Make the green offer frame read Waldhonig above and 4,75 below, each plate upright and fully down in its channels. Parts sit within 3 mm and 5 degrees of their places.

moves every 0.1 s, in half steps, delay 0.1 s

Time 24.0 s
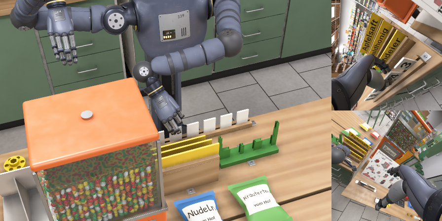C541 R416693543500600500527500404096t515488623i521606624m504606625r487607622l472604602e362697604 L496766526539591509469504595019t515470623i523437625m506436625r490460565l479461559e545710572

Lt500501501
hold
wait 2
Lt500497500i500502500m500502500
Lt500494500i500506500m500506500
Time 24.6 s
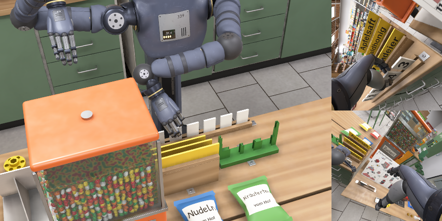C541 R416693543500600500527500404096t515488623i521606624m504606625r487607622l472604602e362697604 L495767526539591509469504595022t515472625i523435626m506435626r490460566l478461559e545713572

Lt500494500
Lt500494500i500506500m500506500
Lt500494500i500506500m500506500
L500502500t500495500i500506500m500506500
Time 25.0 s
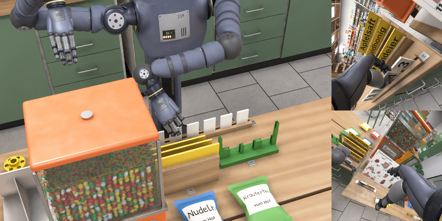C541 R416693543500600500527500404096t515488623i521606624m504606625r487607622l472604602e362697604 L495767526539591509469504595010t515466625i523441626m506441626r490460566l478461559e545713572

Lt500494500i500506500m500506500
Lt500497499i500502499m500502499
Lt501491497i499503498m500503498r500500499l501500499
L501500502t501486494i499505497m500505496r500500497l501500497
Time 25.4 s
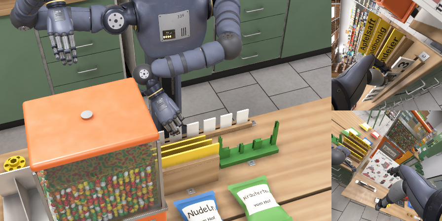C541 R416693543500600500527500404096t515488623i521606624m504606625r487607622l472604602e362697604 L495767526539591509469504595003t515463626i524445626m506445626r490460566l478461559e545713572

L500494500t502485494i499506497
L500486500t501487495i499507498m499506497r500500497
L500478500r500500497l501500498
L501470504l501499498
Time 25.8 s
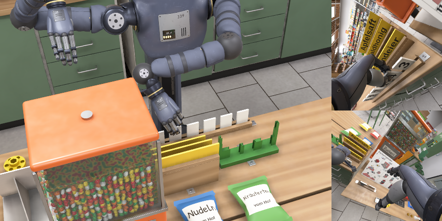C541 R416693543500600500527500404096t515488623i521606624m504606625r487607622l472604602e362697604 L495766526539591509469504595001t515461624i524445625m507445625r490460563l479461557e545713572

L503458518i498507497r500500497l500500498
L507448533r500500497l500500498
L527442538e534452503
L553440534t502487496r500499497l500499498e554434508
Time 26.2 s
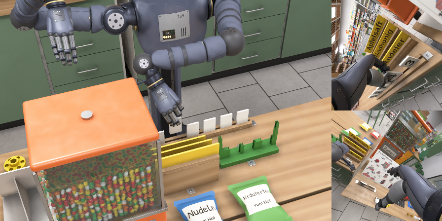C541 R416693543500600500527500404096t515488623i521606624m504606625r487607622l472604602e362697604 L496757530539592509469504595001t515461624i524445625m506445625r490460560l479460554e547709572

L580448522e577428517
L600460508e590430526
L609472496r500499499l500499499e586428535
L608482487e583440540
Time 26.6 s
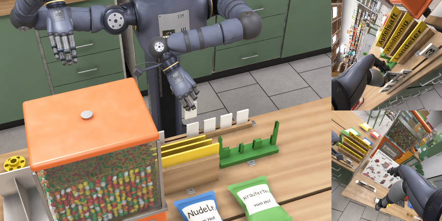C541 R416693543500600500527500404096t515488623i521606624m504606625r487607622l472604602e362697604 L509747535539592508470505595001t515461624i524445625m506445625r490459557l478459552e563694575

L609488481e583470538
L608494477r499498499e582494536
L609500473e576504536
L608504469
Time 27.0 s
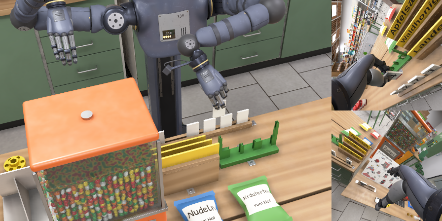C541 R416693543500600500527500404096t515488623i521606624m504606625r487607622l472604602e362697604 L536744531539591509469504595001t515461624i524445625m506445625r490458556l478458551e582686584

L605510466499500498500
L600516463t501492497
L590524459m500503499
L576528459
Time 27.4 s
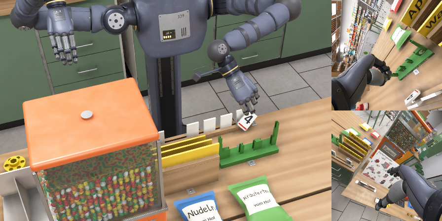C541 R416693543500600500527500404096t515488623i521606624m504606625r487607622l472604602e362697604 L560746523540591509469504595000t516456623i523448624m506448624r490457556l478458551e596689591

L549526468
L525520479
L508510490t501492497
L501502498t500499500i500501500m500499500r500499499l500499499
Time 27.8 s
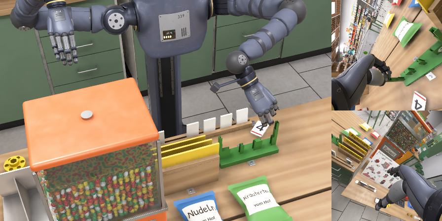C541 R416693543500600500527500404096t515488623i521606624m504606625r487607622l472604602e362697604 L572751516540591509469504595000t516456623i523448624m506449624r490457556l478458551e600694593

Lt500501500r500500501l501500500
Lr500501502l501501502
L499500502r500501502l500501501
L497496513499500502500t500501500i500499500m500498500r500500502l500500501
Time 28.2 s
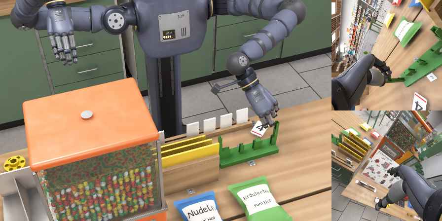C541 R416693543500600500527500404096t515488623i521606624m504606625r487607622l472604602e362697604 L572752515540591509469504595000t515458623i523447625m506448624r490457557l478458552e600694593

L497494528497500505500t500506501i500495501m500495501r501503504l501503503
L498498552493498512500t500508501i500493500m501493501r500501505l501502506
L501506574487498520500t500507501i500494500m500494501l500501503
L508524583484498525500r500500502l500500502
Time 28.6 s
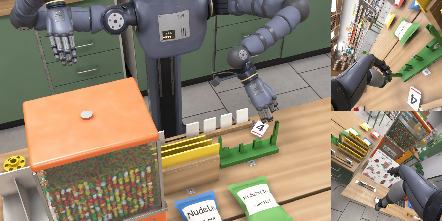C541 R416693543500600500527500404096t515488623i521606624m504606625r487607622l472604602e362697604 L571751524534594505468506595007t515464624i523442625m506442625r490459562l479461556e605694597

L514546583483500529500t500502500r500500502l500500502
L517564570483500529500r500500502
L516572554484498527500r500500502e552550577
L513570532489498520500r500500502l501500501e531540552
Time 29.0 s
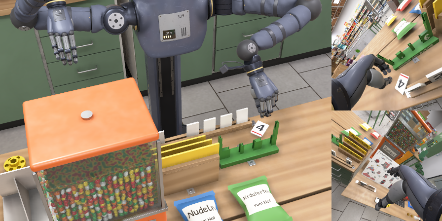C541 R416693543500600500527500404096t515488623i521606624m504606625r487607622l472604602e362697604 L573763540513599492466512593012t515467624i523440625m506440625r490459564l478461559e621703614

L508560512493500512500e513532525
L504550501
L503540497
L503534495
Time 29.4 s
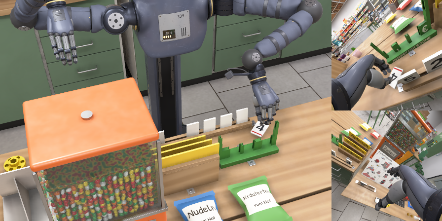C541 R416693543500600500527500404096t515488623i521606624m504606625r487607622l472604602e362697604 L575774542505599487464514592012t515467624i523440625m506440625r490459566l479461559e625711622

L503528495
L508516498
L515510502
L523510502
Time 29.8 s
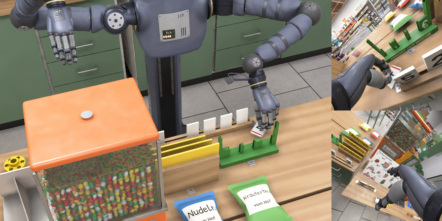C541 R416693543500600500527500404096t515488623i521606624m504606625r487607622l472604602e362697604 L575779542505599487465514592010t516464624i523440625m506440625r490459566l479461559e625713621

L528508503t498504501
L528508505
L526508503t496505501
L524506504t496506502
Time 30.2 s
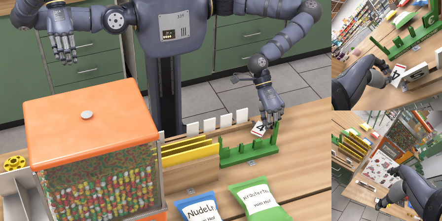C541 R416693543500600500527500404096t515488623i521606624m504606625r487607622l472604602e362697604 L580779542505599487465514592009t517464623i523440625m506440625r490459566l479461559e626714625

L521504503t496506502
L515496500t496506502
L507488502500498500500t497506501e502486506
L502480501501494502500
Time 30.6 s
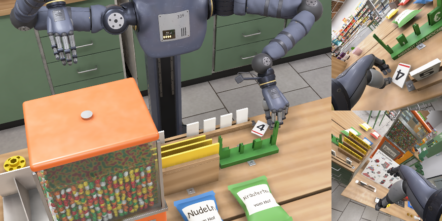C541 R416693543500600500527500404096t515488623i521606624m504606625r487607622l472604602e362697604 L584779542505599487464514592014t513469625i523440625m506440625r490459566l479461559e627713628

L502472501505490503500t501499499
L503472503509482504500t502497499
L505472503510476506500t502496499
L504474501510474506500
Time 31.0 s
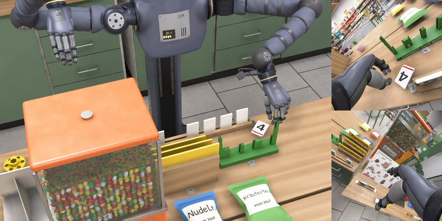C541 R416693543500600500527500404096t515488623i521606624m504606625r487607622l472604602e362697604 L584773543503600492454509588014t514468624i523440625m506440625r490459566l479461559e627710627

L505474503512474505500
L505478503509480504500
L502486501505488503500
L502492499502494501500
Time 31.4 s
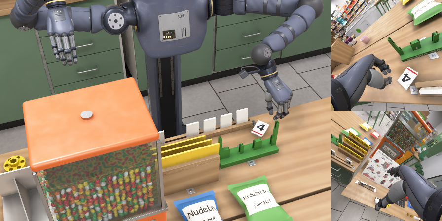C541 R416693543500600500527500404096t515488623i521606624m504606625r487607622l472604602e362697604 L585768544500600499440501580012t515467624i523440625m506440625r490459566l479461559e625707623

hold
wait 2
Lt500501501i500497501
Lt500511502i500486503m500507494
Lt500527503i497471503m499518476
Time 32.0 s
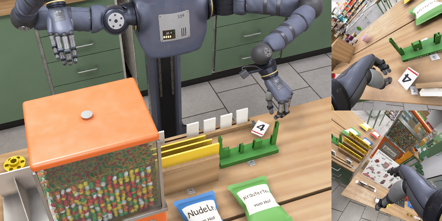C541 R416693543500600500527500404096t515488623i521606624m504606625r487607622l472604602e362697604 L585767544500600500438500579012t515467624i523439625m506440625r490459566l479461559e625707623

Lt501537500i494463499m500517460
Lt500534496i494469495m500508460
Li494483495m501500476
Lt500510497m501500491
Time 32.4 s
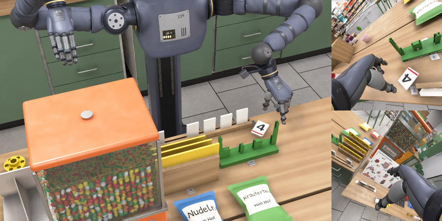C541 R416693543500600500527500404096t515488623i521606624m504606625r487607622l472604602e362697604 L585767544500600500439500579057t515502626i518401626m505458586r490459566l479461559e625707623

Lm501499496
Lm500499497
hold
L499500502500498500500t500489502i500512502
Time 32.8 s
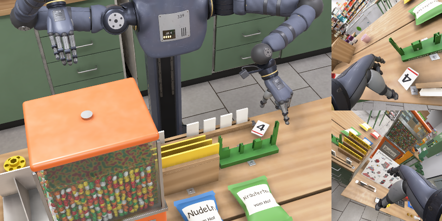C541 R416693543500600500527500404096t515488623i521606624m504606625r487607622l472604602e362697604 L585767544500600500439500579071t515512623i515394623m506456575r490459566l479461559e625707623

L497500503500496500500t500484500i500518497
L492500502501492502500t500484497i500516496
L488502503502488501500t500488491i500513486
L487504506502484501500t501488484i500505492
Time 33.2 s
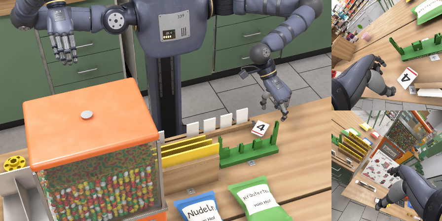C541 R416693543500600500527500404096t515488623i521606624m504606625r487607622l472604602e362697604 L585768544499600500436500577048t515497623i515412622m506456574r490459566l479461559e625707622

L486506508503482503500t500493488i500504492
L484508509503480503500t500496492i501503495
L483512507502480501500t499499501i500504498e484496471
L483516507502482501500t499500500i500500499
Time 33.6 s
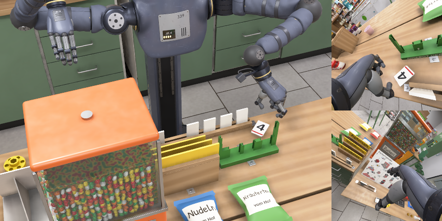C541 R416693543500600500527500404096t515488623i521606624m504606625r487607622l472604602e362697604 L581769546497600502425497566032t516486608i516421610m506456574r490459566l479461559e622707617

L485520506502484501500t500499499i500500499
L489526505501488502500
L493530504501492502500
L497530503
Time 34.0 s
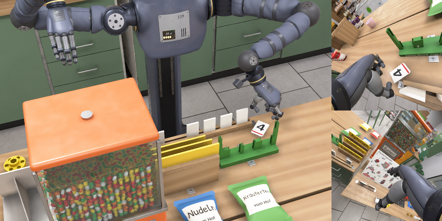C541 R416693543500600500527500404096t515488623i521606624m504606625r487607622l472604602e362697605 L578774547496600503418495558031t515485608i516421609m506456574r490459566l479461559e620708612

L499526502500498500500
L500518500
L500510500
hold
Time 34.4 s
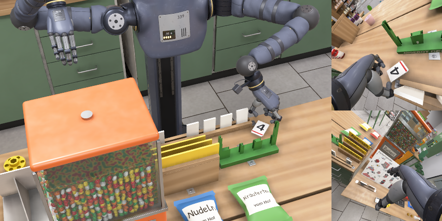C541 R416693543500600500527500404096t515488623i521606624m504606625r487607622l472604602e362697604 L577779548495600503417495556031t516485608i516421609m506456574r490459566l479461559e619711611

hold
L500506500499500496500
L499514498496498493500
L499518498497498495500
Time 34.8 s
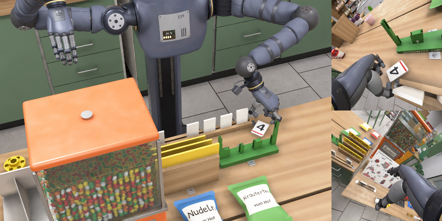C541 R416693543500600500527500404096t515488623i521606624m504606625r487607622l472604602e362697604 L577781548497600502417497556031t516485608i516421609m506456574r490459566l479461559e619712611

L499518498497498497500
L500516500
L500512500
L500510500
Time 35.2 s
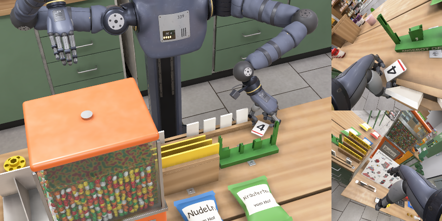C541 R416693543500600500527500404096t515488623i521606624m504606625r487607622l472604602e362697604 L577784547500600500416500555031t516485608i516421609m506456574r490459566l479461559e618714609

L500508500
hold
Lt501501501
Lt501498500i501504499
Lt501496499
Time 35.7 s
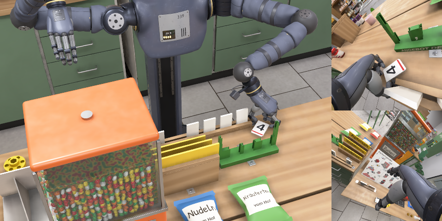C541 R416693543500600500527500404096t515488623i521606624m504606625r487607622l472604602e362697604 L577785547499600500416499555031t515484607i516421609m506456574r490459566l479461559e618715609

Li501504499
Lt501495500i500505500
Lt501500500i500501500
Lt500498500i500503499m500500499r500500499l500500499
Lt500497499m500500497r500500497l500500497
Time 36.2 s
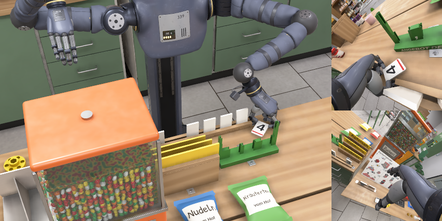C541 R416693543500600500527500404096t515488623i521606624m504606625r487607622l472604602e362697604 L577785547499600500416499555025t516481606i516426608m506456574r490459566l479461559e618715609

Li501504499
Lt501496499m500500497r500500497
Lm500500497r500500497l501499498
Lt500497500m500500497l501499498
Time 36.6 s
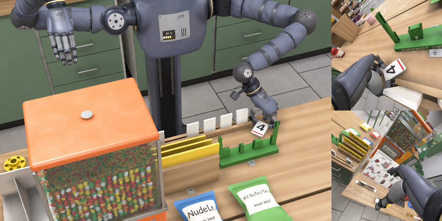C541 R416693543500600500527500404096t515488623i521606624m504606625r487607622l472604602e362697605 L577785547500600500416500555024t516480606i517426607m506456571r490459562l479461556e618715609

Lm500500497r500500497l501499498
Lm500500497l500500498
hold
L500500500m500500497r500499498l500499498
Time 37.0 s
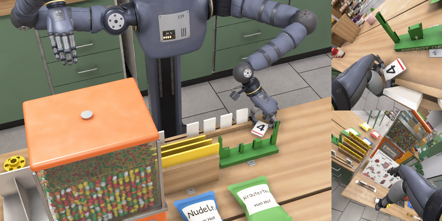C541 R416693543500600500527500404096t515488623i521606624m504606625r487607622l472604602e362697604 L577785547500600500416500555024t516480606i517426607m506456567r490459559l479460554e618715609

L500496500
L500490500
L500486500t500496499i500505499m500499500r499499499e500486500
L500482500
